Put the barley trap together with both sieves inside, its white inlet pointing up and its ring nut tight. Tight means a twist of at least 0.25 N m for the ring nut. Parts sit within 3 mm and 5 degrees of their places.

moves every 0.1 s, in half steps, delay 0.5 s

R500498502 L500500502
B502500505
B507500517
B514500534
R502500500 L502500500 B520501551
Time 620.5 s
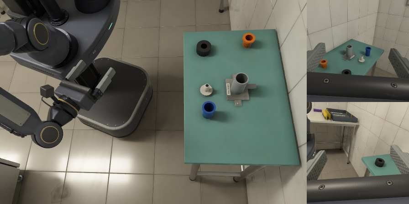C566 R444656346548507587585473455110e367598324 L485637452550507413413504451110e404577486

B524502561
B528502570
B529502572
B527501567
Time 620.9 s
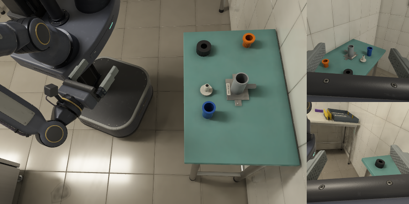C566 R448655347545507589586473458110e370598324 L486637454552507415415504448110e404577486

B524501560
B519501549
B512501533
B506500516
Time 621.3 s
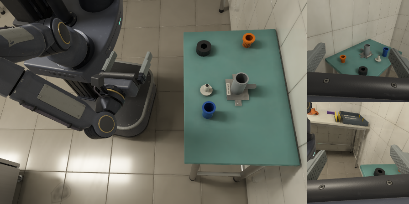C566 R472656356529507596593473474110e398598319 L490637468567507426425504433110e404577484

hold
hold
hold
R500500502
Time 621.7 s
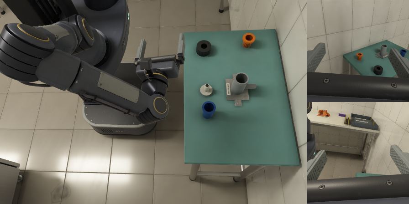C566 R493656367513507599596473489110e427598319 L493637481578507437437503422110e404577483

hold
hold
hold
R502504496500504502500
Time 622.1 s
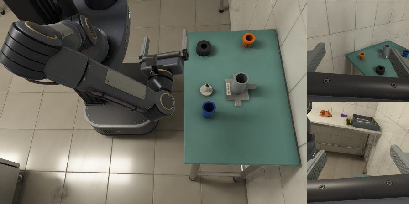C566 R494656368512507599596473491110e431598320 L492637482579507439438504421110e404577483

R506510492498510504496
R514522482496520510500
R521530476494526512492
R523536471494532516500
R525538467494534516490
R525540467492536516500
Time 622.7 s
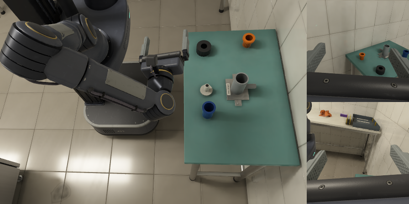C566 R494656368512507599596473490110e431598320 L492637482579507439438504421110e404577483

R525540467492536516496
R525538467494534516500
R527540465494534516497
R525540467494534516500
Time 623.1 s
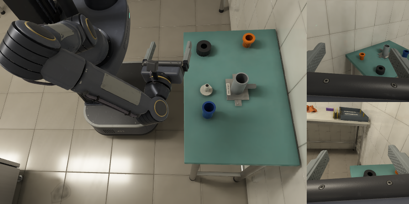C566 R498662363528512595595480474102e430597320 L492637482579507439438504421110e404577483

R523540465492536518496
R523540465492536518500
R523538465492534516497
R523540463494536516500
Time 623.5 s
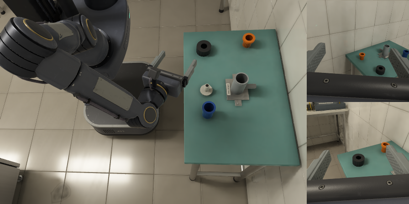C566 R504670356549521585587489452095e429597321 L492637482579507439438504421110e404577483

R521540462494536516496
R521540462492534516500
R521540462492534516497
R521540462494536518500
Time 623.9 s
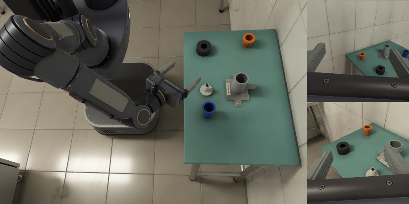C566 R509679349565532569574496432088e428596321 L492637482579507439438504421110e404577483

R519540462494536518497e502510490
R517538464492534516500
R515534464492530514500
R511526474496524512500
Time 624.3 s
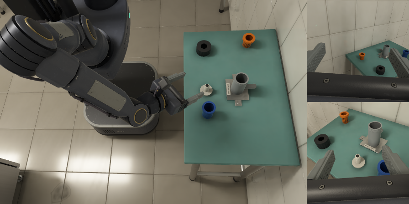C566 R514687341576542550555500417081e429596321 L492637482579507439438504421110e404577483

R506516484498516508500
R502508494
hold
hold
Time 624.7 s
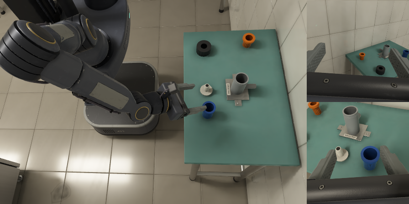C566 R518696333580553528533501406075e430598319 L492637482579507439438504421110e404577483

hold
hold
hold
R498496502
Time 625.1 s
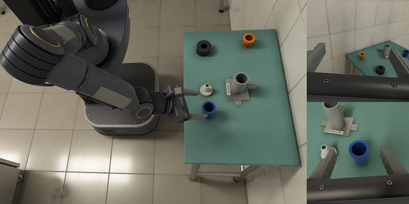C566 R520700329579559517521500402075e431599318 L492637482579507439438504421110e404577483

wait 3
R508508504500500500495
R516518504500500500487
R528532507
R534538507498500500486
R530536509
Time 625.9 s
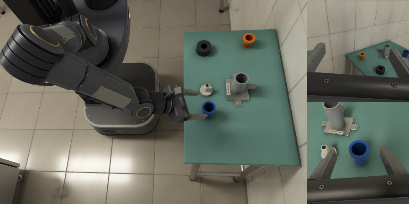C566 R520700329579559517521500402075e431599318 L492637482579507439438504421110e404577483

R522524507
R510512504
R504502502
hold
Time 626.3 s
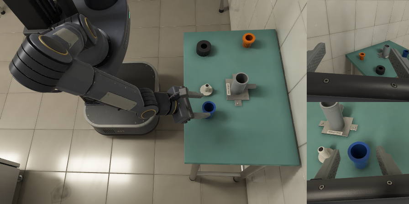C566 R524704330579559517521500402059e435603316 L492637482579507439438504421110e404577483

hold
R498498500500500500482
hold
hold
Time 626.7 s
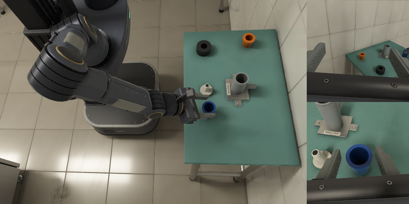C566 R528709331579559517521500402059e441608313 L492637482579507439438504421110e404577483

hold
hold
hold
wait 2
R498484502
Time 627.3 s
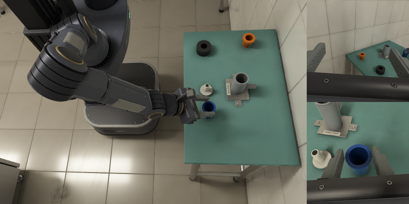C566 R528709331579559517521500402045e441608313 L492637482579507439438504421110e404577483

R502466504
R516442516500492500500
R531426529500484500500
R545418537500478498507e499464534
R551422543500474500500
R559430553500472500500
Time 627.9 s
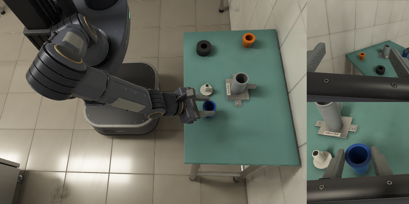C566 R528707331579559517521500402045e440607313 L492637482579507439438504421110e404577483

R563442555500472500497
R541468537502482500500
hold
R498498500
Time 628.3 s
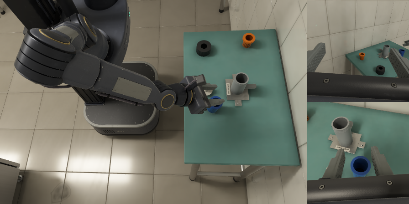C566 R535693337577559526533499405041e437601318 L492637482579507439438504421110e404577483

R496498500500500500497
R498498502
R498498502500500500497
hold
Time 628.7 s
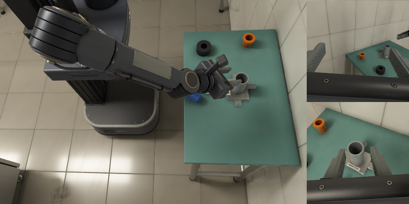C566 R545683345571559538547500412042e445596326 L493637482579507439438503421110e404577483

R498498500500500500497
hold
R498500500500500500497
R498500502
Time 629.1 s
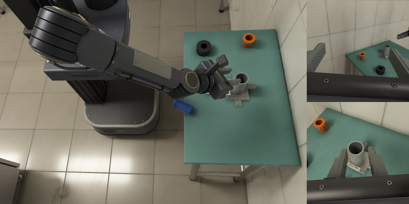C566 R545683345571559538547500412032e445596326 L492637482579507439438504421110e404577483

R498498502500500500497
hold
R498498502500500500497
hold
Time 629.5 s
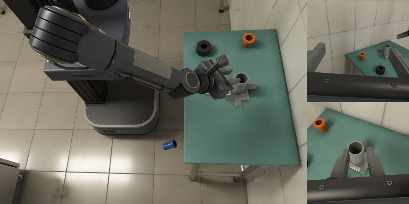C566 R545683345571559538547500412026e445596326 L492637482579507439438504421110e404577483

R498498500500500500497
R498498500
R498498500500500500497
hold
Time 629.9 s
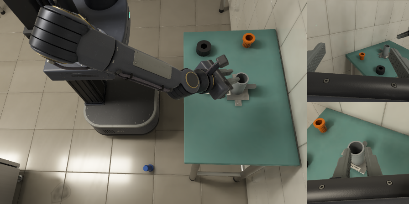C566 R545683345571559538547500412020e445596326 L492637482579507439438504421110e404577483

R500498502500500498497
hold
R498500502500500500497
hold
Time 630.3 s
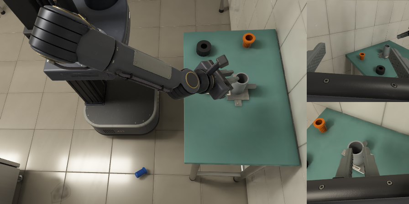C566 R545683345571559538547500412014e445596326 L492637482579507439438504421110e404577483

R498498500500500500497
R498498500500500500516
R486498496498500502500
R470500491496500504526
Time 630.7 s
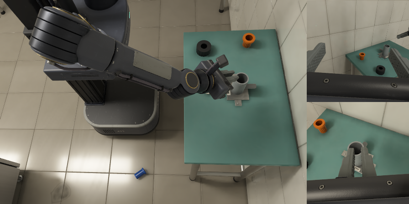C566 R545683345571559538547500412006e445596326 L492637482579507439438504421110e404577483

R442502483494500508500
R419506476492500512521
R401508470490500514500
R391510467490498516505
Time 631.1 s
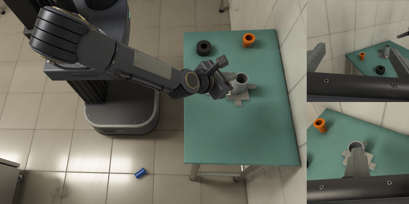C566 R545683345571559538547500412000e445596326 L492637482579507439438504421110e404577483

R387510465490498516500
R387510465488500516505
R385510463488500518500
R389510465488500518505
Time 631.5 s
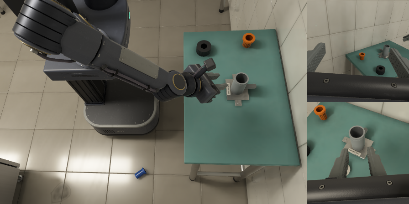C566 R533684341567565535547499412032e440592329 L492637482579507439438504421110e404577483

R389512465490498518500
R387514465488498518505
R389520465488500518500
R389526465488500520506
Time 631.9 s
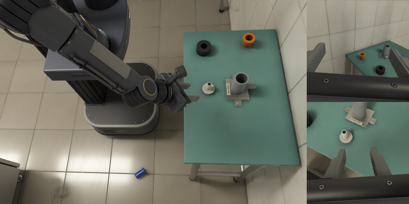C566 R510687334560575529547497412042e429585338 L492637482579507439438504421110e404577483

R391536465488500520500
R395546466483500522505
R403562470483500524500
R417576476483500524503
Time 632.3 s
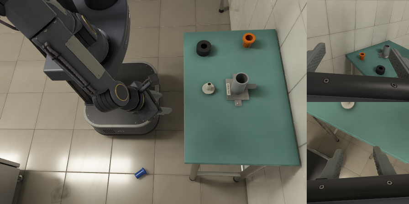C566 R487689326550583523548495413052e422580346 L492637482579507439438504421110e404577483

R438594485483500522500
R462604491484500520500
R480612498486500520500
R488616502486500520504
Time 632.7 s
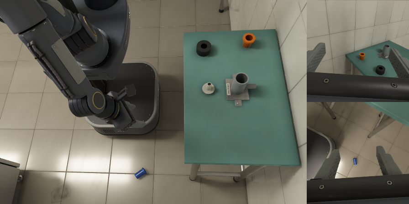C566 R465697319538591514549493413063e419579349 L492637482579507439438504421110e404577483

R494614504488500518500
R494610504490502518500
R494612502490502518500e550612411
R496610502490500518504
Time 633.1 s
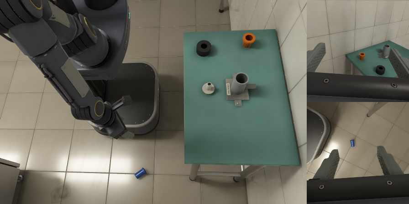C566 R454717316525597504550491414066e425584338 L492637482579507439438504421110e404577483

R496610504490500518500
R496610504490500520500
R494608502492500520500
R494612504492500518500
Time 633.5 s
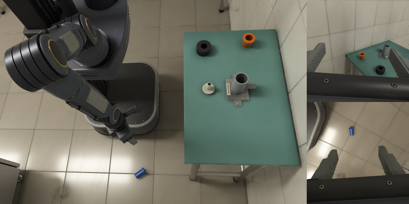C566 R452741317512599496551491414070e433602316 L492637482579507438438504421110e404577483

R494610504492500518500
R494608504494500520504
R496612504494500520500
R494608502494500518505
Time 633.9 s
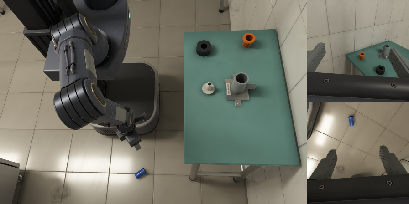C566 R452764317498599489552492415074e446627303 L492637482579507439438504421110e404577483

R494608504494500518500e563614555
R496606504492500520500e560612569
R496604504492500518500e548610575
R496598502494500516500e525602565
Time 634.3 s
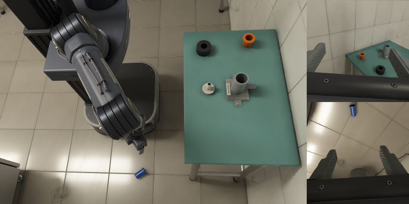C566 R451787318485598485553495415074e462652304 L492637482579507439438504421110e404577483

R496578502496500514500e501582542
R498550502496502510500
R498524500
R498508500
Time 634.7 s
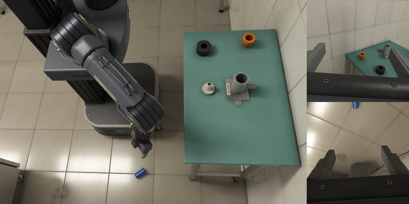C566 R450810318472594480553498415079e476676315 L492637482579507439438504421110e404577483

hold
hold
hold
hold
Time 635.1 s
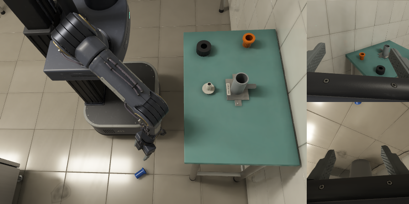C566 R449824318463590477553500415079e478693325 L492637482579507439438504421110e404577483

R500500498
R502500498
hold
hold
hold
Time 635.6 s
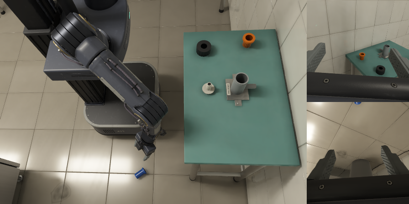C566 R449825318463590477553500415079e477694325 L492637482579507439438504421110e404577483

hold
R498504500 L498504502e500506500
R498512500e500512500 L498512502e500514500
R498520500e500522500 L498520500e500522500
R500526500e502528500 L498526500e500528498
R500534502e502536500 L498534500e500536498
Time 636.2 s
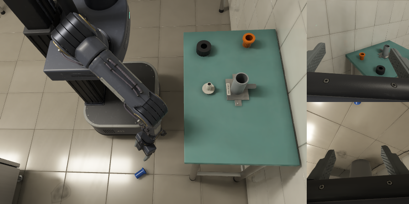C566 R449825318463590477553500415079e477694325 L492637482579507439438504421110e404577483

R500540502e500542500 L498542502e500542502
R500548502e498548500 L498548502e504544506
R500554500e494554502 L498554502e508542510
R498552500e496554502 L498552500e508544508
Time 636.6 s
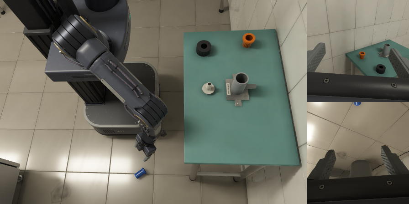C566 R449828318463590477553500415079e477697325 L492640482579507438438504421110e404580483

R498544500e500546500 L498546500e502544502
R500538500e502540500 L498540502e498544498
R500540500e502542500 L498540502e498544498
R500542500e500544500 L498542502e498544498
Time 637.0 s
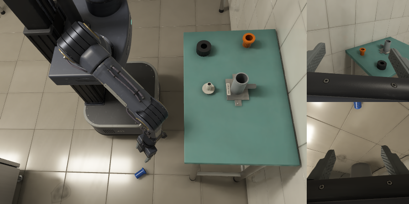C566 R449837318463590477553500415079e477705325 L492649482579507438438504421110e405587483

R498544500e500544500 L498544500e500544500
R500544500e498544500 L498544500e502542502
R500542500e500542500 L500542502e500542500
R500544500e500544500 L498542502e500544500
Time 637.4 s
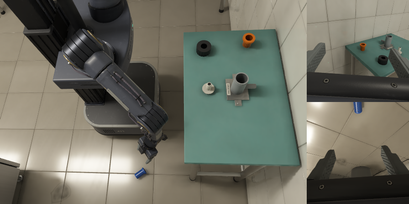C566 R449847318463590477553500415079e476715325 L492659482579507439438503421110e406596484

R498542500e500544500 L498542502e500544498
R498540500e500542500 L498540500e498542498
R500540500e500542500 L498542500e498544500
R500538500e500540500 L498540500e498542498
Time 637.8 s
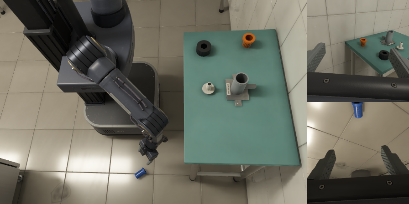C566 R449856318463590477553500415079e476724325 L492668482579507438438504421110e406605484

R500540500e500540500 L498540502e500542498
R500540500e500540500 L500540502e500542498
R500542500e500544500 L498542502e500544502
R500542502e500544500 L498544500e500544500
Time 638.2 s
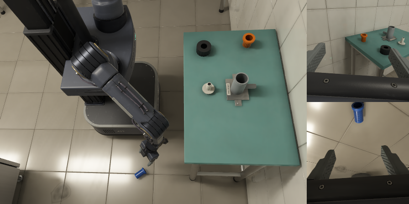C566 R449865318463590477553500415079e476733325 L492677482579507439438504421110e406614484

R498540502e500542500 L498540500e498544498
R500542500e500544500 L498542500e500544500
R500542500e500544500 L498542502e500544500
R500542500e500544500 L498542502e500542500
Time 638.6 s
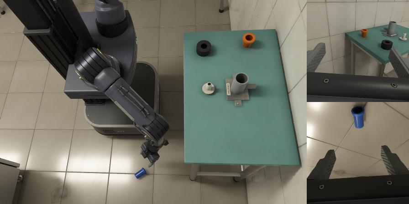C566 R449874318463590477553500415079e476742325 L492686482579507439438504421110e406623484

R500542500e500544500 L500542502e500542500
R500542500e500544500 L500544500e500544500
R500542500e502542500 L498542500e498544498
R500542500e500544500 L498542500e500544500
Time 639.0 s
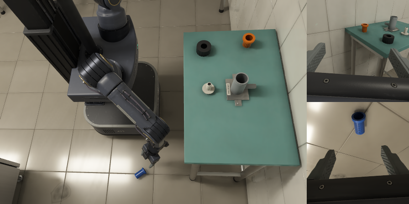C566 R449883318463590477553500415079e476751325 L492695482579507439438504421110e405632484

R500544500e500544500 L498544502e500544500
R498544500e500546500 L498544502e502544500
R500544500e500544500 L498544502e500544500
R500542500e500542500 L500542500e498544498
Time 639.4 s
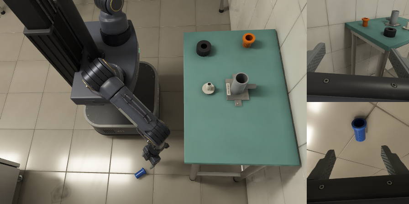C566 R449891318463590477553500415079e476760325 L492704482579507439438504421110e406641484

R500540500e502542500 L500542500e498544498
R500538500e504538500 L498538500e496544494
R500534500e506534498 L498532502e490546490
R500526500e504528498 L498526502e490538492
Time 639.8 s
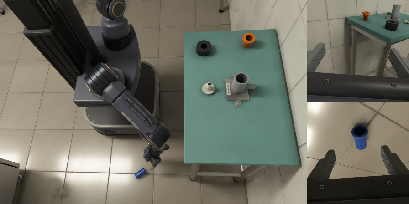C566 R449901318463590477553500415079e476769325 L492713482579507439438504421110e406650484

R500516500e502518500 L498518500e496524496
R500508500e500510500 L498510500e500510500
hold
hold
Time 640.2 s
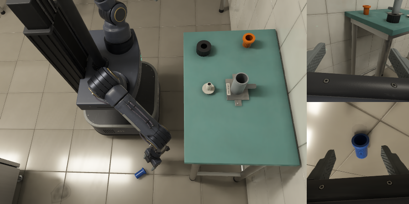C566 R449909318463590477553500415079e477777325 L492721482579507439438504421110e405659484

hold
R494510496
R488522490500498500500
R478540481
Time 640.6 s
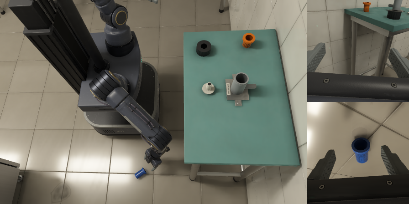C566 R449912318463590477553500415079e477782325 L492724482579507439438504421110e404665482

R473550475502498500497
R473552475
R476546479
R480536486
R484526490498498500497
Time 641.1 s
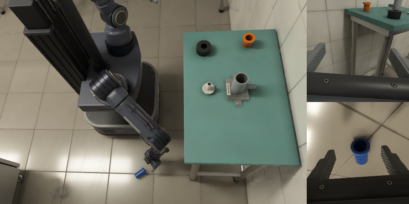C566 R448915317464590477554500416079e476784325 L492724482579507439438504421110e404665483

R492514496
R496506498500500500497
hold
R500500500500500500497
